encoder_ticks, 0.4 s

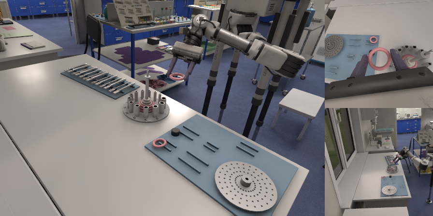R joints -63 85 75 134 130 96 -79, 738 29 206, 71 18 -69, 28 -96 4, 58. Torso joints 558. Base. Camera 1337 493 529, -64 -56 -53, -69 72 7
1327,3016,2901,3569,3525,3140,1151,58,558,0,0,2048

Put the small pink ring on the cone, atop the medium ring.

1540,3114,2924,3462,3477,3178,998,54,556,0,0,2048
